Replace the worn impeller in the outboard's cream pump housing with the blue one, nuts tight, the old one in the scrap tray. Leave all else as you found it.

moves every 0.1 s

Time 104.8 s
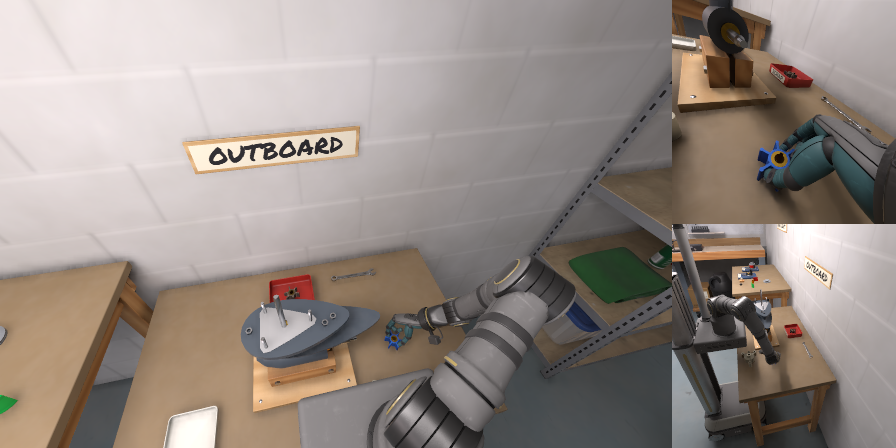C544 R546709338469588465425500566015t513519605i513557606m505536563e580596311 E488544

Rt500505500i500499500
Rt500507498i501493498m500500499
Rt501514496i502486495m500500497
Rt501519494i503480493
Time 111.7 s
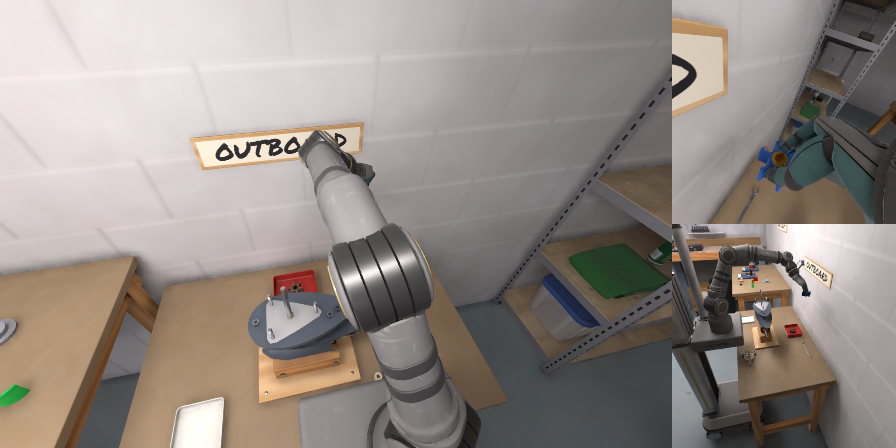C544 R514606394491589545598500521012t513522604i513555605m506538553e513558291 E488544

B465531500
B459536500
B454541501
B450544501
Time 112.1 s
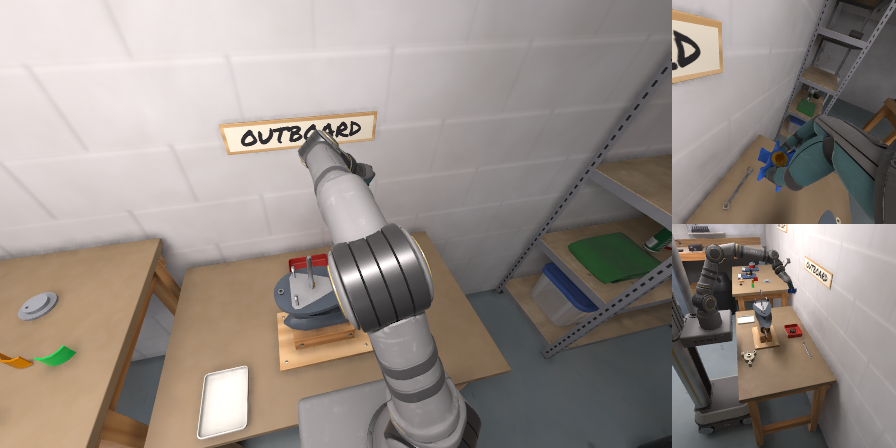C544 R514606395491589545598500521012t513522604i513555605m506538553e514557293 E488544

B449545500
B449545500
B450544500
B452542500
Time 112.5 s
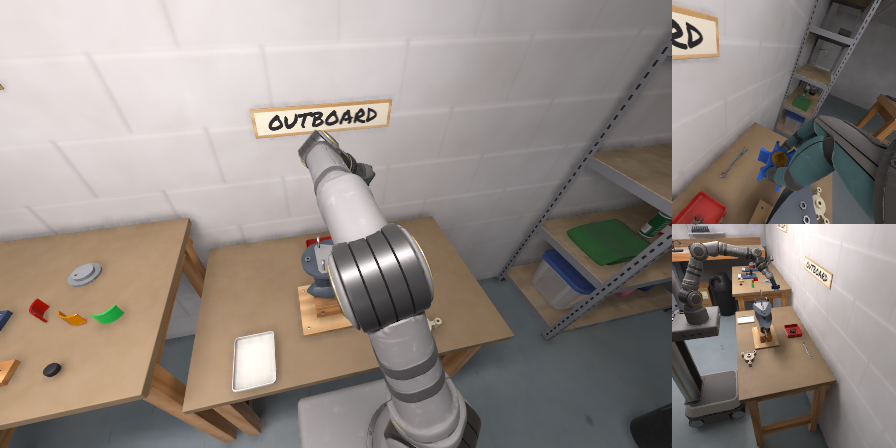C544 R514605395491589545598499521012t513522604i513555605m506538553e514557293 E488544

B456538500
B462534501
R502501502 B469528501
R501501502499500500500 B476521500
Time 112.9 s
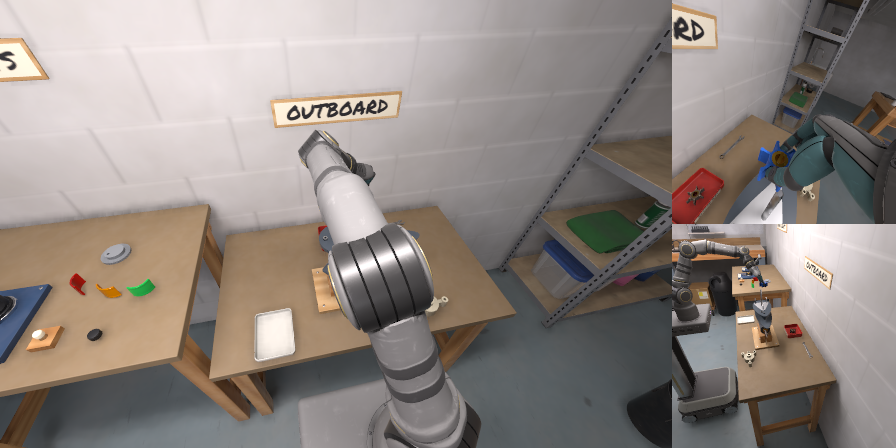C544 R515605395491589545598499521012t513522604i513555605m506538553e514557292 E488544

B484514500
B492507500
hold
hold
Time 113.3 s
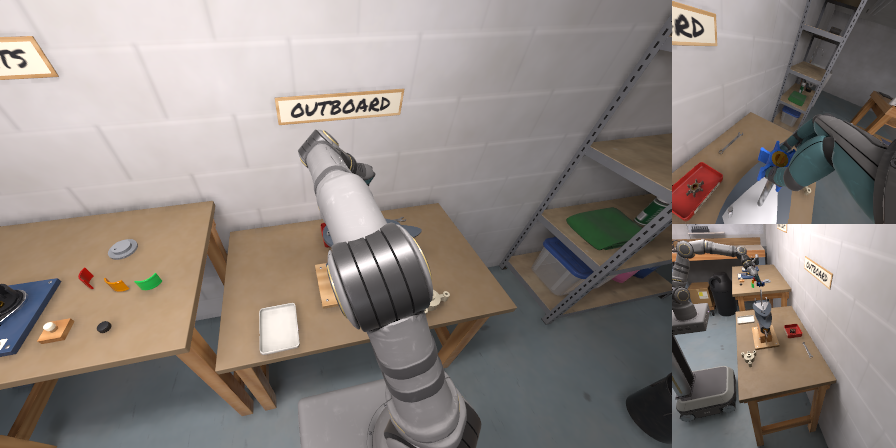C544 R514606395491589544598499521012t513522604i513555605m506538553e512558290 E488544

hold
hold
hold
hold
R501502500500499500500
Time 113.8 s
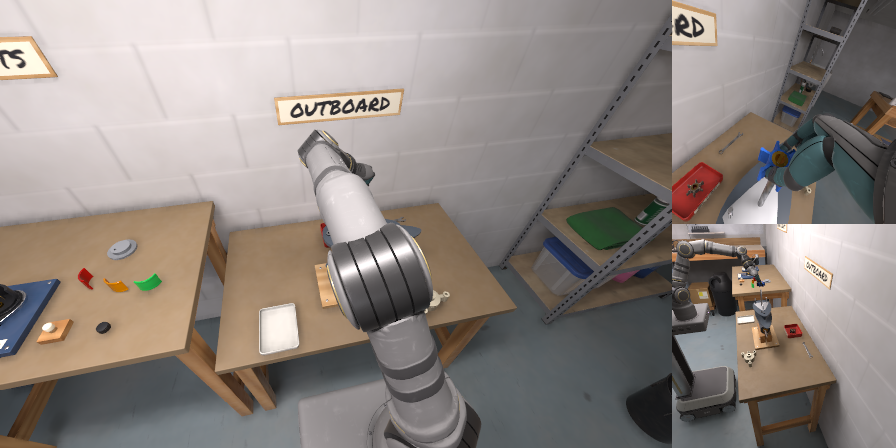C544 R514606394491589544598499521012t513522604i513555605m506538553e512558290 E488544

R501504499500497500500
R501508498500496500500
R502510498500496500500
R502512498500496500500
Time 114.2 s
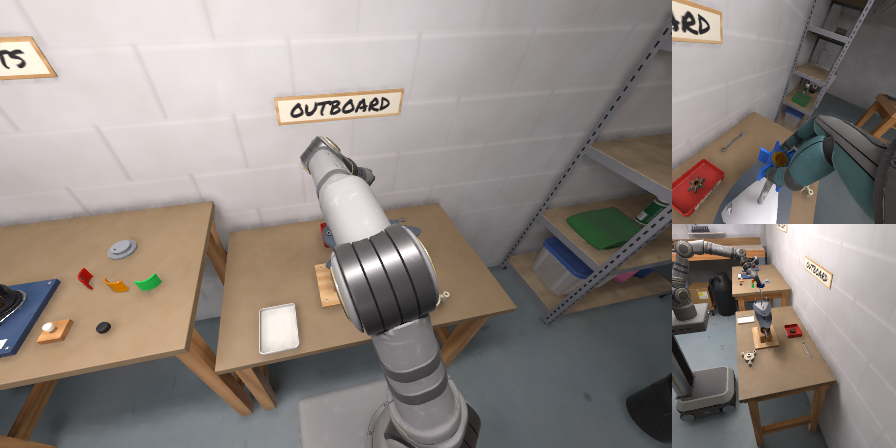C544 R514608394489589544597499525012t513522604i513555605m506538553e513557289 E488544

R502513499
R501514500500498500500
R501516501
R501522501500498500500
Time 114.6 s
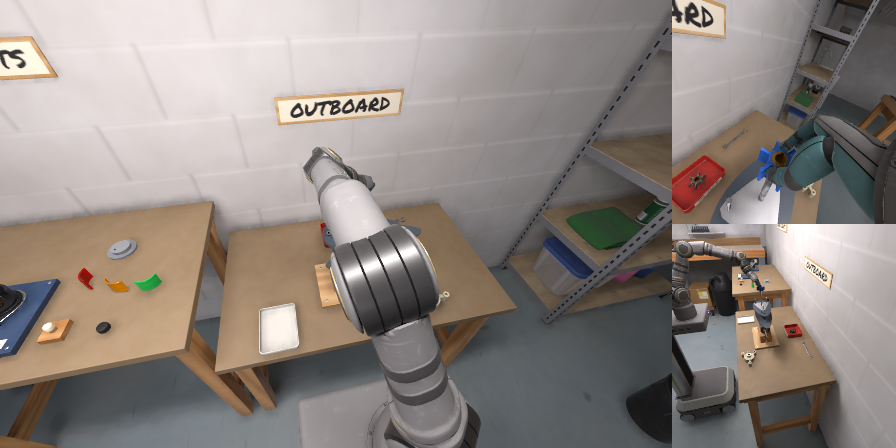C544 R515614394488589544596499528012t513522604i513555605m506538553e513557289 E488544

R501530500
R501537500
R500541500500499500500t501518495
R500540500
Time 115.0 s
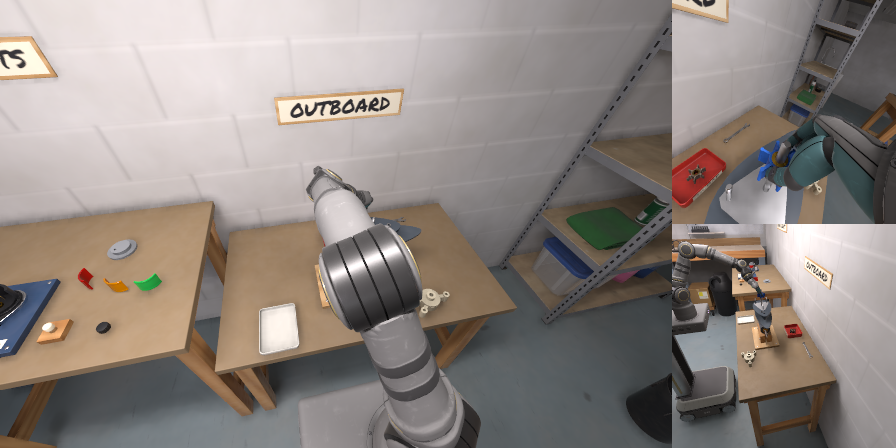C544 R515627394488589544596499529012t513522604i513555605m506538553e510559291 E488544

R501537500
R501530500
R501524500
R501518500
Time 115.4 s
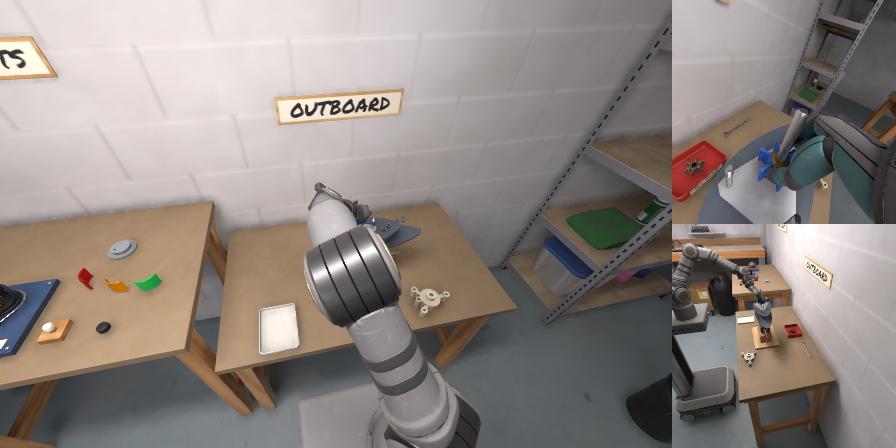C544 R515638394488589544596499529012t512522604i513555605m506538553e506562294 E488544

R501515500
R501512501
R501510500
R501507500
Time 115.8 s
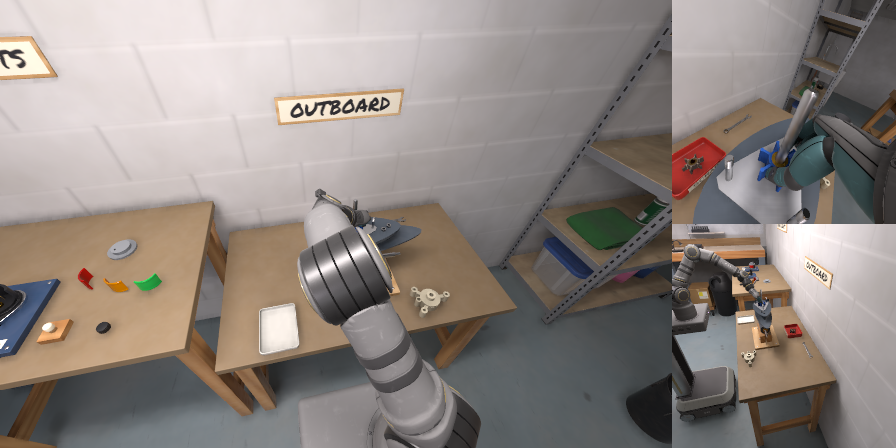C544 R515641394488589544596499529012t512522604i513555605m506538553e504564295 E488544

R500505500500499500500
R500505500500498500500
R500505501499497500500
R501505501499500500500
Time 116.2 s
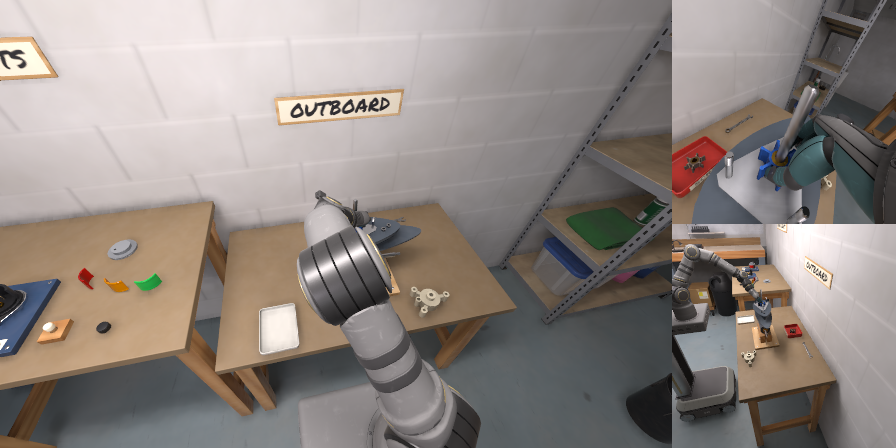C544 R515642394486589543595499532012t514522604i513555605m506538553e504564295 E488544

R501504501499503500500
R500502501
R501501501
R501501501
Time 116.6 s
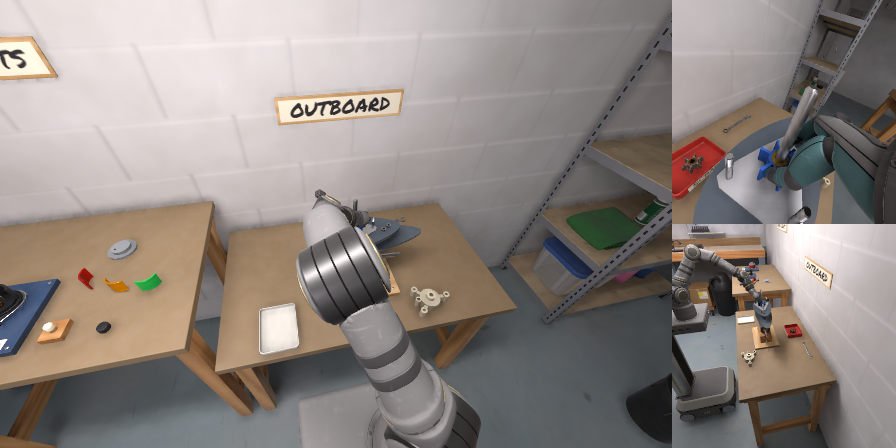C544 R515642394488589543596499529012t513522604i513555605m506538553e504564295 E488544

R501501501500501500500
hold
hold
hold
R501500501
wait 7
Rt500513496i502487496
Rt500504499i501496499
Rt500499500i500501500
Rt500499500i500502500
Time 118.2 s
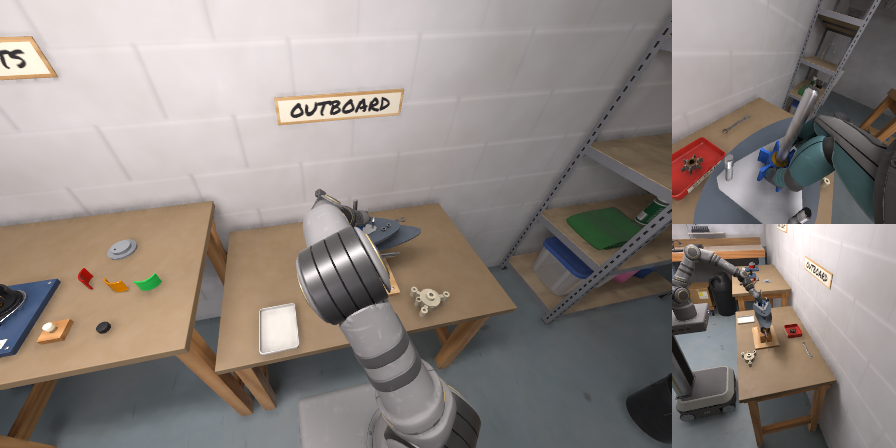C544 R515642394488589544596499528014t512520604i513556605m506538553e504564295 E488544

Rt500499500i500502500
Rt500498500i500502500
Rt500494500i500507500m500500502
Rt501490500i500510500m500500505
Rm500498506
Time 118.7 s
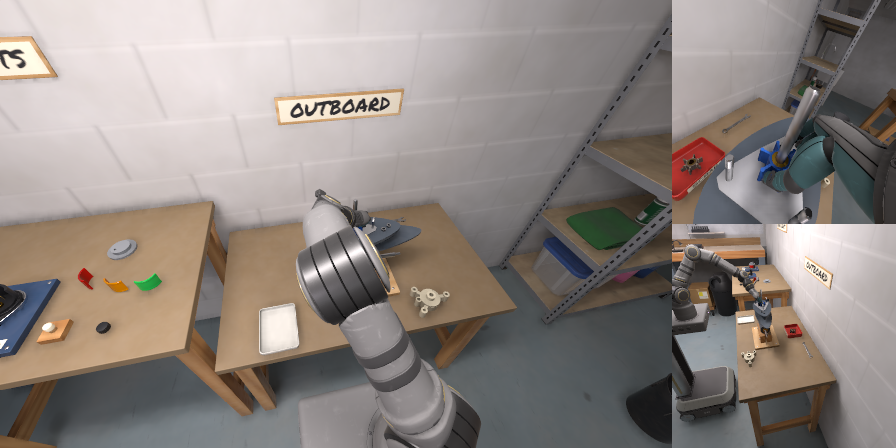C544 R515642394488589544596499528023t512515604i513563605m506537555e504564295 E488544

Rt500496500m500499506
Rm500500505
Rt500501500
R500499500
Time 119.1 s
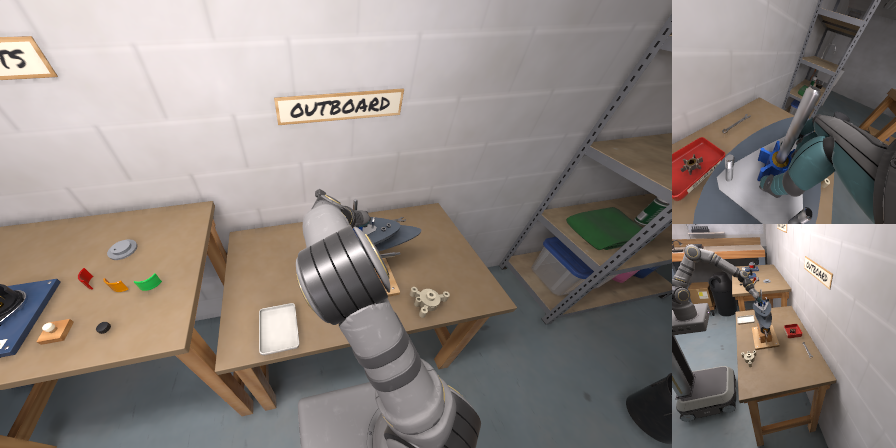C544 R515642394488589544596499528029t513510604i513567605m506537561e504564295 E488544

R501497500
R501494500
R501488499500500501500
R501481498
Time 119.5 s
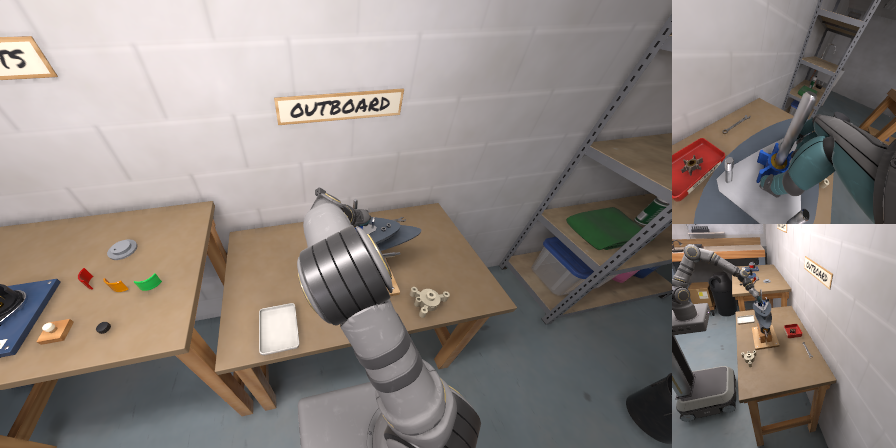C544 R515640394488589544596499528029t513511604i513567605m506537562e505563295 E488544

R502474494
R505467490500499500500
R509461488500496500500
R514455489500493501500
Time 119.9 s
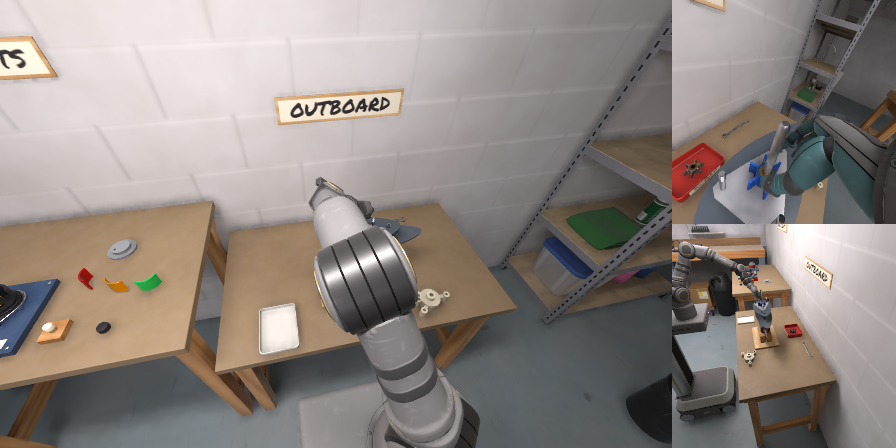C544 R516629391487589544596500529029t513511604i513567605m506537562e511558289 E488544

R520452493501488501500
R527453500502484501500
R535465511503483501500
R541479522503483502500
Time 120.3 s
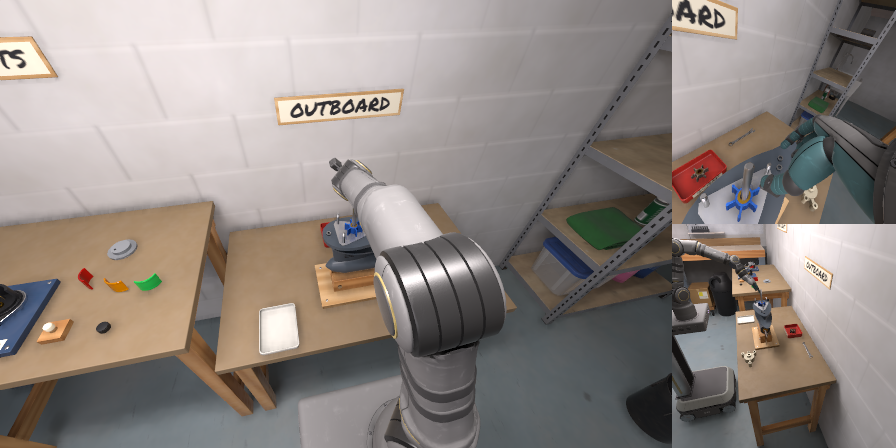C544 R524614390478588542589500545029t513511604i513567605m506537562e524552282 E488544

R546492531503485502500
R550500537504485502500
R552506538504486502500
R553511535504486503500
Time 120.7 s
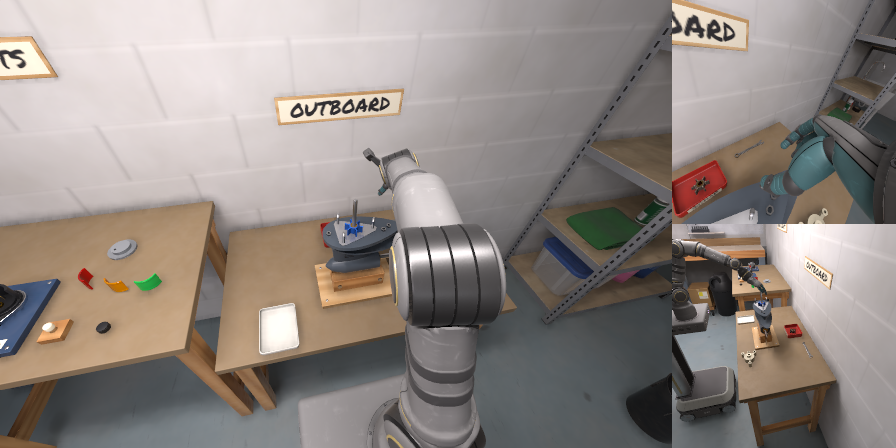C544 R539612401468586540579501561029t513511604i513567605m506537562e527554289 E488544

R553519524504486504500
R553527513505486504500
R553535502505486505500
R552539496505486505500
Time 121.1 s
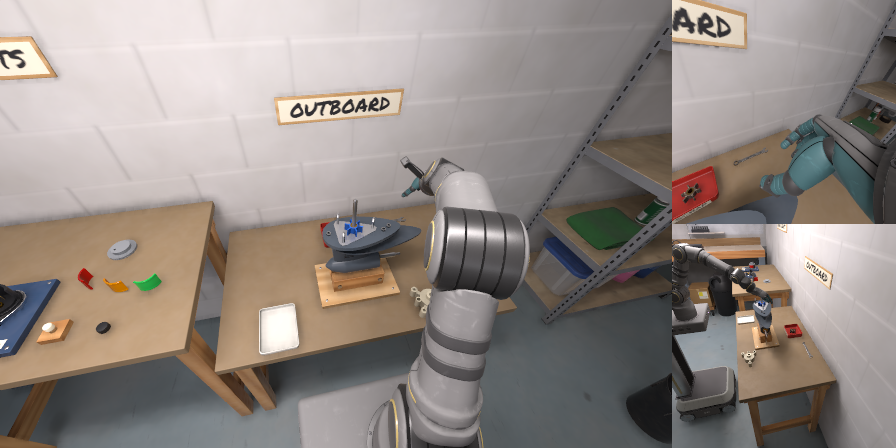C544 R557621408458582538568501573029t513511604i513567605m506537562e540557298 E488544

R551540493505486505500
R549540491505485505500
R545541487504486505500
R538543483504486505500
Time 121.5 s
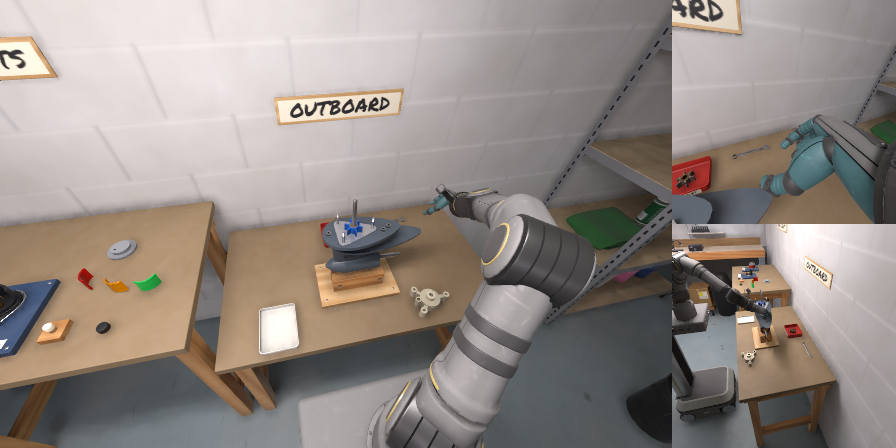C544 R574635405447578534555501584029t513511604i513567605m506537562e561565300 E488544

R528545478503486504500
R521547474502486503500
R517549471501486502500
R516550470501486502500
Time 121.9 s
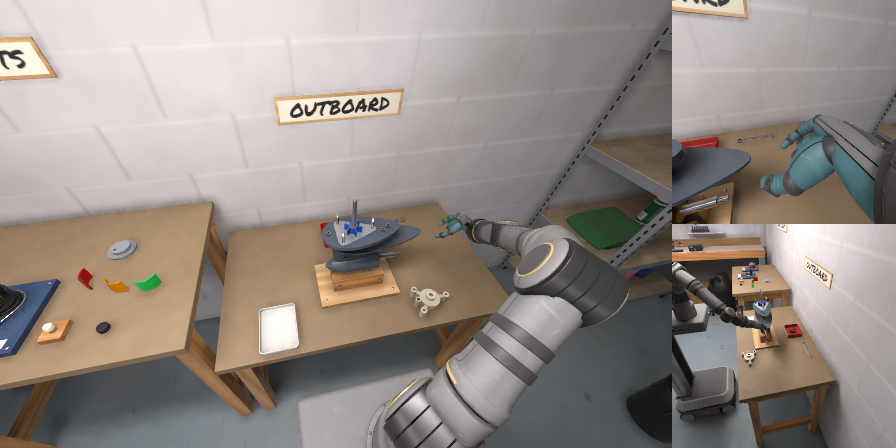C544 R582651396439574526540501592029t513511604i513567605m506537562e575575299 E488544

R516550470501485503500
R516549471501486503500
R515549471500486503500
R515549471500486502500
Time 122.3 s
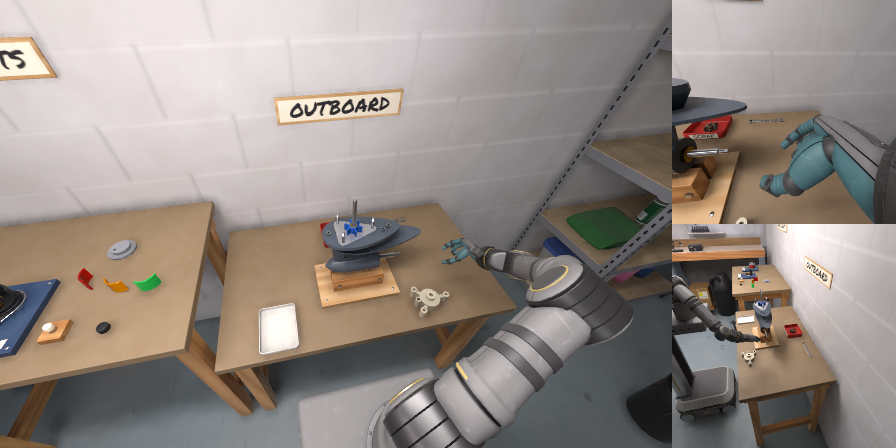C544 R587668385432572516524500597029t513511604i513567605m506537562e585587299 E488544

R514549471500486502500
R513546473501487502500
R511537478500489502500
R508526485500492501500
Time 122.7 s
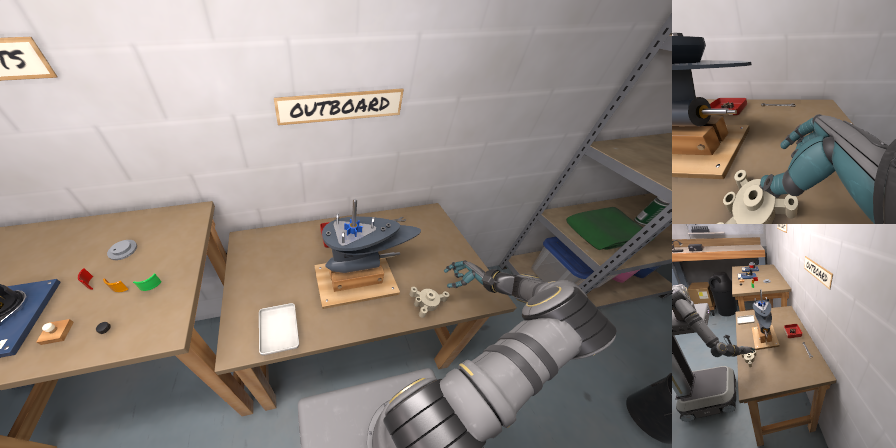C544 R592684376429570506508500600029t513511604i513567605m506537562e590602300 E488544

R504514492
hold
hold
hold
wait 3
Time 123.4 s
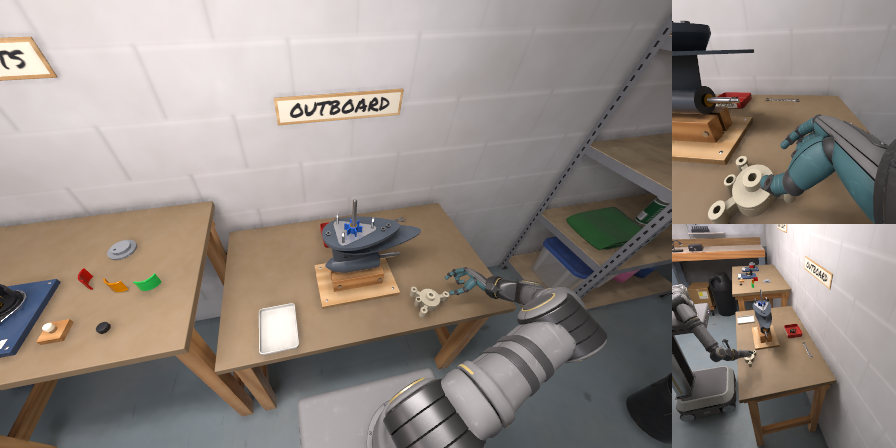C544 R593688373428570503504500600029t513511604i513567605m506537562e590606300 E488544

R499499500
hold
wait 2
R499500501
R499505501e500506499
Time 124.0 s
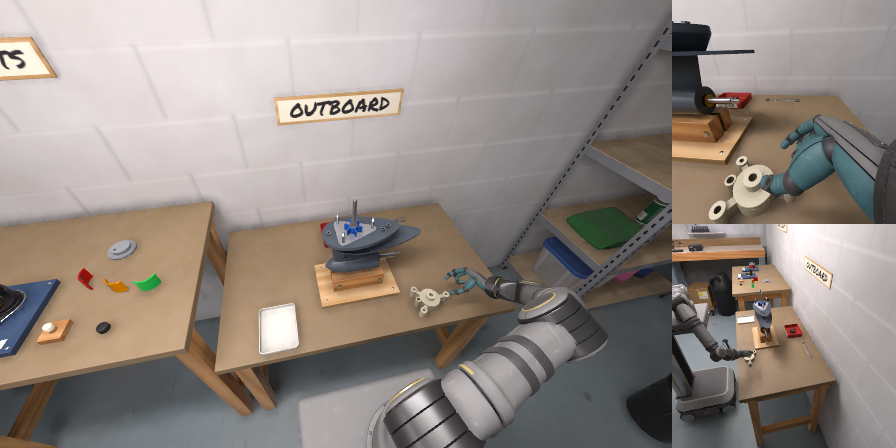C544 R593687373428570503504500600029t513511604i513567605m506537562e590605300 E488544

R499513501e500514499
R500521500e500521499
R500522500e500523500
R500518500
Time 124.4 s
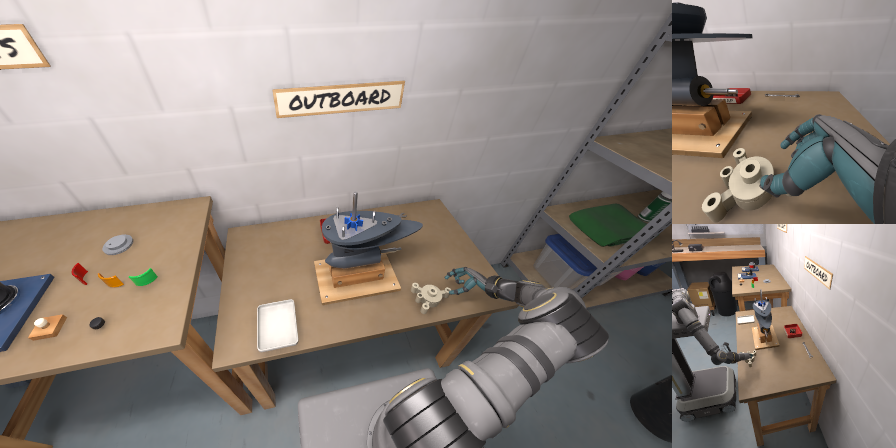C544 R593687373428570503504500600029t513511604i513567605m506537562e590604300 E488544

hold
hold
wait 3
Rt500499501i500502501m500500502
Rt500494501i501508501m499501513
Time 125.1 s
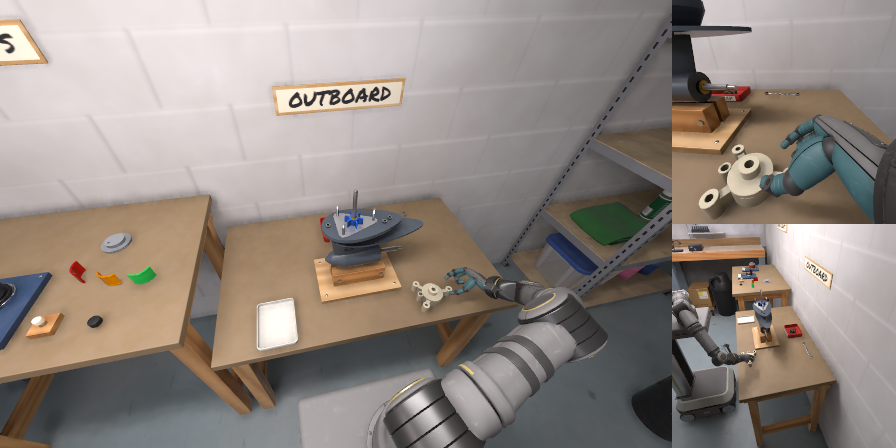C544 R593688373428570503504500600029t513511605i513568605m506537562e590605300 E488544

Rt500486501i503515501m498512531
Rt500482499i505518499m498539540
Rt500484498i504514498m499550530
Rm500538513
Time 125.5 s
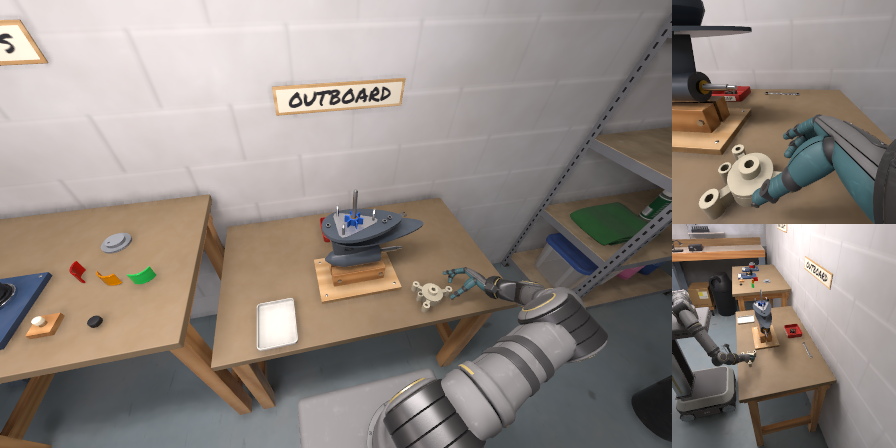C544 R593688373428570503504500600070t513494605i517586605m503567604e590605300 E488544

Rm500523501
hold
hold
hold
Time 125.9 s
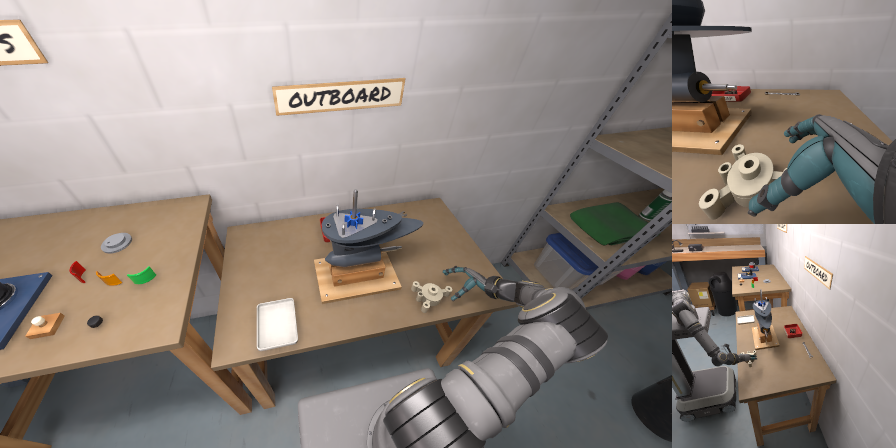C544 R593688373428570503504500600081t513489603i517589604m503590605e590605300 E488544

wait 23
R496504500
R491509500
R483517499
R478522499500501500500
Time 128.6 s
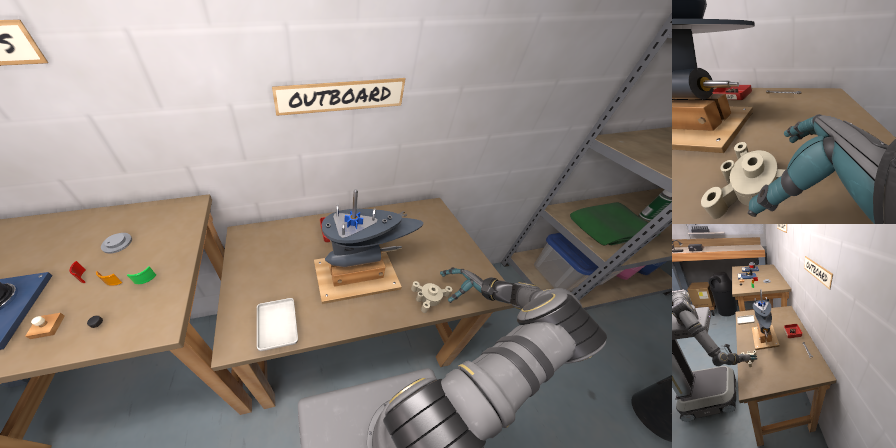C544 R591690373428570503504500600081t513489603i517589604m503590605e591606300 E488544

R476523498
R479520499
R484515500
R489510501
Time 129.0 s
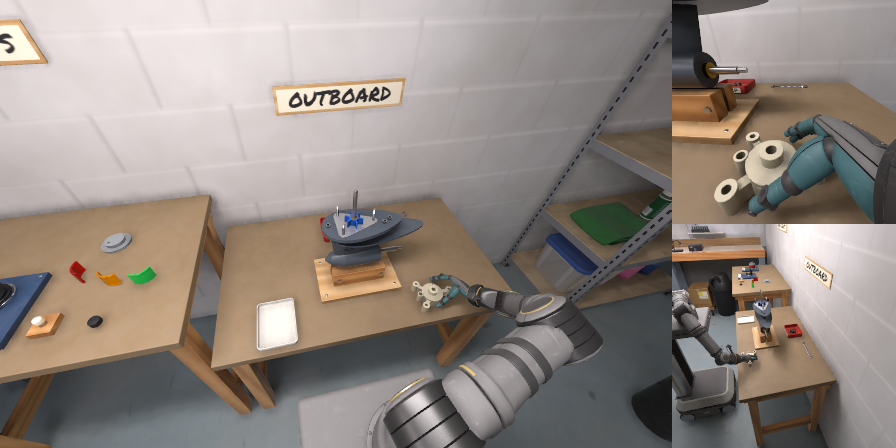C544 R583698373428570503505500600081t513489603i517589604m503590605e591609300 E488544

hold
hold
R499500500
hold
hold
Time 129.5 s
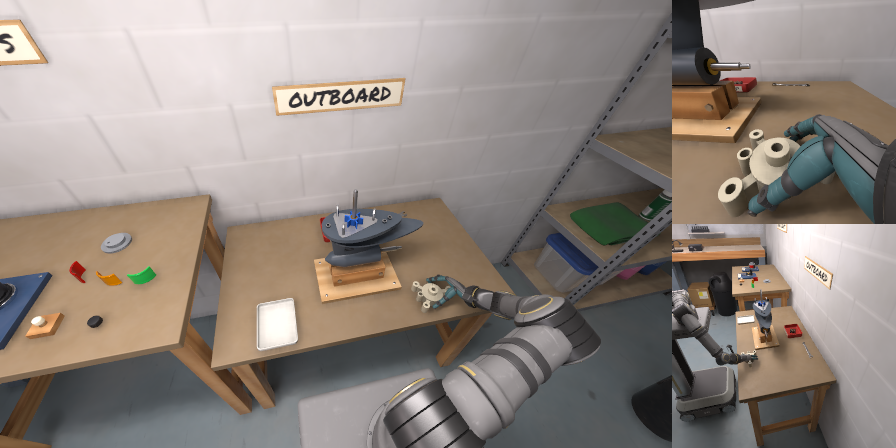C544 R582699373428570504505500600081t513489603i517589604m503590605e591609300 E488544

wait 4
Rt500510501i500492501m500495500
hold
Ri500493501m500495500
Rt500506500i500495500m500495500
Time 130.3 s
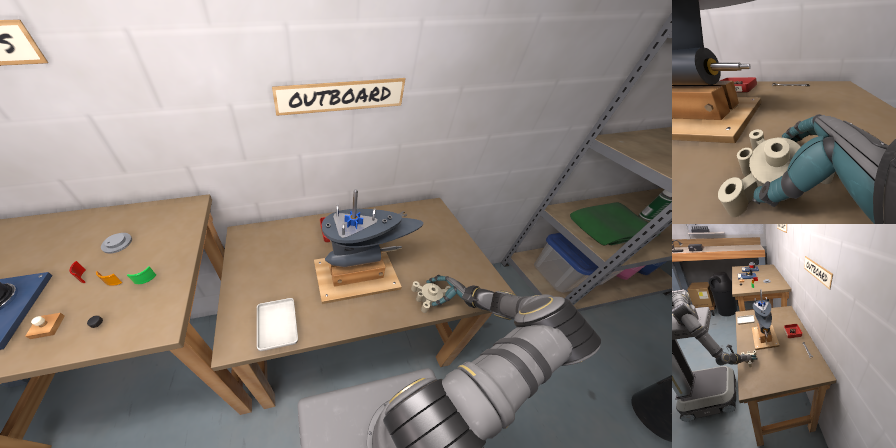C544 R582699373428570504505500600071t513499604i517581605m503585605e591609300 E488544

Rt500506500i500495500m500495500
Rt500507500i500495500m500495500
Rt500502500i501500500m500495500
Rm500495500
Rt500506500i500497500m500499500
Rt501517500i500490501m500496500
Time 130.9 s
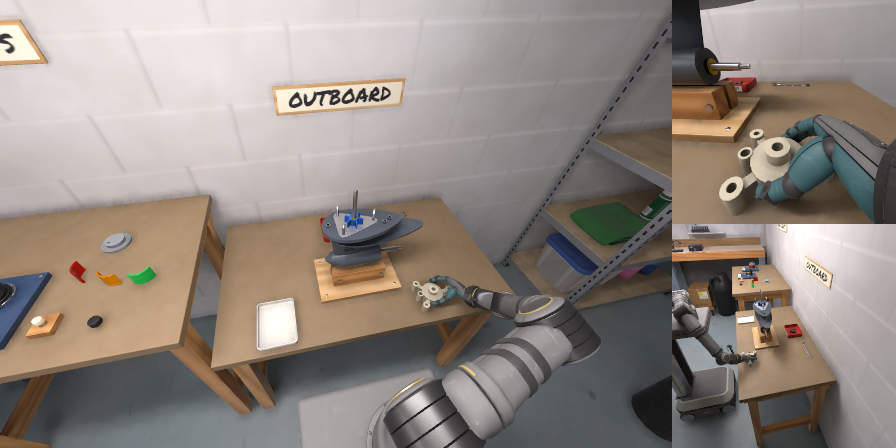C544 R582699373428570504505500600064t513502604i518578605m503579605e591609300 E488544

Rt501528498i499483500m500493500
Rt502531496i499480500m500490500
hold
Rm500489499
R500498500
R500495500i500480499
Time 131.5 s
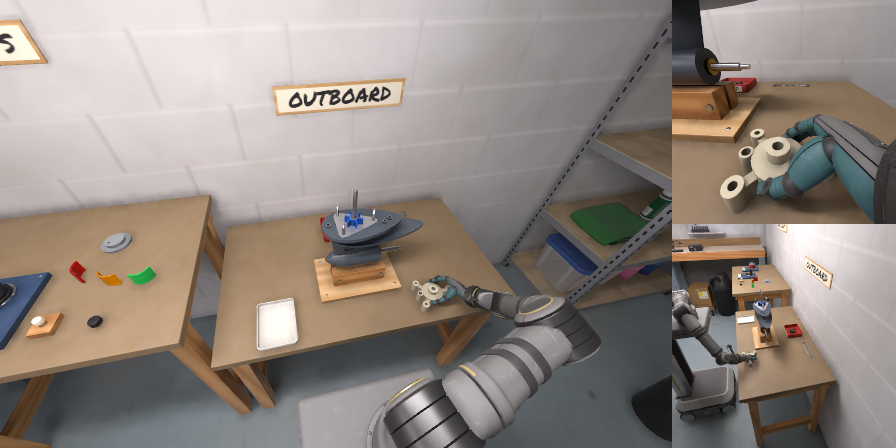C544 R582699373428570504505500600061t513505605i518578605m503579605e591609300 E488544

R500490500
R500483500501500500500
R500477500
R500474500
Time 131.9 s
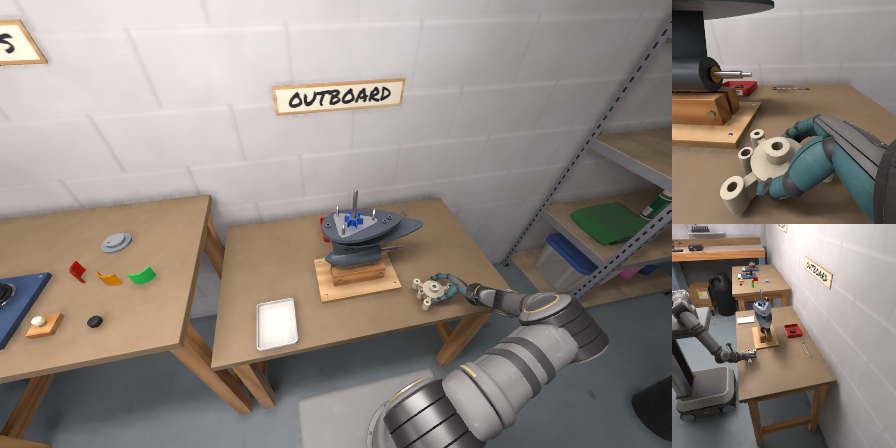C544 R582694373428570504505500600061t513505605i518577605m503579605e591605299 E488544

R500476500500500501500
R500481500
R499487500
hold
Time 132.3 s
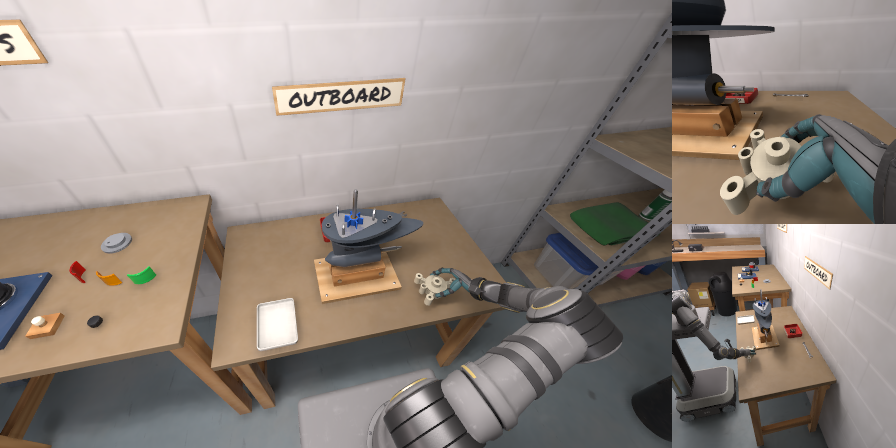C544 R582687373428569504505500600061t513504605i518577605m503579605e590600298 E488544

hold
hold
R497491500
R493480499
